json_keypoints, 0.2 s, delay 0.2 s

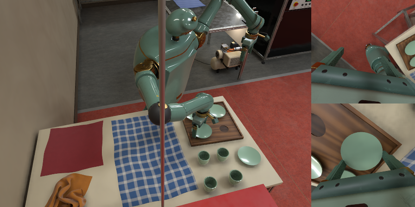R 407 -162 833, 1 0 -100, 6 -100 0, 106. L 390 373 1031, 1 0 -100, 0 -100 0, 110. Base. Camera 734 -900 1774, -47 55 -69, 77 64 -2
{"right": {"points": [406.7, -162.9, 952.6, 403.7, -99.6, 832.8, 411.2, -225.3, 832.4]}, "left": {"points": [389.6, 372.7, 1150.6, 390.2, 307.6, 1030.7, 390.3, 437.6, 1030.5]}, "base": [0.0, 0.0, 0.000]}

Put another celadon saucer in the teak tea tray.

{"right": {"points": [407.1, -163.2, 948.9, 404.4, -105.0, 829.1, 411.4, -220.7, 828.7]}, "left": {"points": [389.7, 372.9, 1150.5, 390.3, 307.8, 1030.6, 390.4, 437.8, 1030.4]}, "base": [0.3, 0.0, 0.000]}
